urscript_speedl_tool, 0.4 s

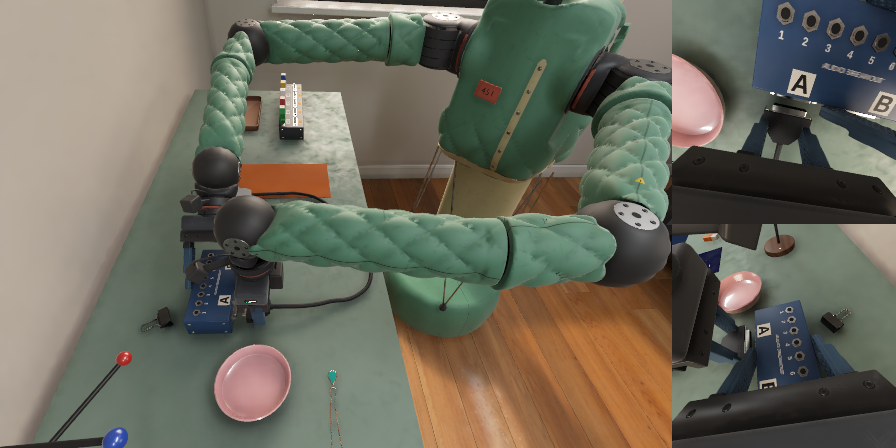R -191 530 377, 5 65 -76, -100 0 -6, 76. L -104 556 343, 0 100 0, -7 0 100, 39. Camera 1377, 4 70 71, 100 -6 0

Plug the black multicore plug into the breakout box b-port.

speedl(in_tool([-0.006, 0.000, -0.010, 0.00, 0.00, 0.00]), a=5) # right
rq_move(54) # right
speedl(in_tool([0.000, 0.013, -0.001, 0.00, 0.00, 0.00]), a=5) # left
rq_move(187) # left
